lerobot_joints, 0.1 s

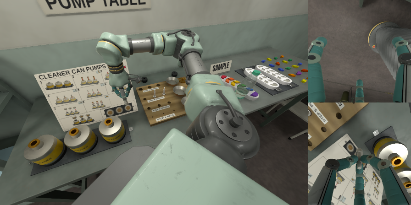R joints 97 54 -91 113 -122 114 115, 448 -275 167, 0 -1 -100, 7 100 -1, 7, tips 0 -12 146, 10 5 147, -10 6 147. L joints 95 84 -80 135 -123 125 -64, 302 383 188, 0 0 -100, 33 -95 0, 142, tips 0 82 147, 71 -41 147, -71 -41 147. Torso joints 446. Base. Head -50 48. Camera 76 -60 567, 43 -52 -74, -77 -64 0
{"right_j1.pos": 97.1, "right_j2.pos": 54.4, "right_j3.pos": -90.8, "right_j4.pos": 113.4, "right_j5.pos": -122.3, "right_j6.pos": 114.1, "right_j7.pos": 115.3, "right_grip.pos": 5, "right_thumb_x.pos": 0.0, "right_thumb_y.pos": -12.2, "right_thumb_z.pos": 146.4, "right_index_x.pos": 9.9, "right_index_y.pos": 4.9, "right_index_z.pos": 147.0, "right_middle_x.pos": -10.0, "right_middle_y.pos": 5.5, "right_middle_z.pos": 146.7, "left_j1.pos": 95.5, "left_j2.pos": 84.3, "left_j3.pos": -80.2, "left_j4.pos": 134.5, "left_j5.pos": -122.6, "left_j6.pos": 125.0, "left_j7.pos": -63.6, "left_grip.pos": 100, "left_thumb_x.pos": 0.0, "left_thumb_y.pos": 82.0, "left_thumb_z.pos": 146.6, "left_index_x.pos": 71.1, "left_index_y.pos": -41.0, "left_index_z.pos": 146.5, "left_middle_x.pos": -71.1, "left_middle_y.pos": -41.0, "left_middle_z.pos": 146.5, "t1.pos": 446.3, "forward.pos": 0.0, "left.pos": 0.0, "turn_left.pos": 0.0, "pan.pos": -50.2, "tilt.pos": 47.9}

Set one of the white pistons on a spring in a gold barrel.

{"right_j1.pos": 97.5, "right_j2.pos": 43.8, "right_j3.pos": -88.7, "right_j4.pos": 109.1, "right_j5.pos": -121.6, "right_j6.pos": 115.8, "right_j7.pos": 121.0, "right_grip.pos": 0, "right_thumb_x.pos": 0.0, "right_thumb_y.pos": -4.3, "right_thumb_z.pos": 142.6, "right_index_x.pos": -2.5, "right_index_y.pos": -0.5, "right_index_z.pos": 140.1, "right_middle_x.pos": 0.9, "right_middle_y.pos": -1.2, "right_middle_z.pos": 140.7, "left_j1.pos": 95.5, "left_j2.pos": 84.4, "left_j3.pos": -80.2, "left_j4.pos": 134.5, "left_j5.pos": -122.5, "left_j6.pos": 125.0, "left_j7.pos": -63.6, "left_grip.pos": 100, "left_thumb_x.pos": 0.0, "left_thumb_y.pos": 82.0, "left_thumb_z.pos": 146.6, "left_index_x.pos": 71.1, "left_index_y.pos": -41.0, "left_index_z.pos": 146.5, "left_middle_x.pos": -71.1, "left_middle_y.pos": -41.0, "left_middle_z.pos": 146.5, "t1.pos": 446.3, "forward.pos": 0.0, "left.pos": 0.0, "turn_left.pos": 0.0, "pan.pos": -50.2, "tilt.pos": 47.9}
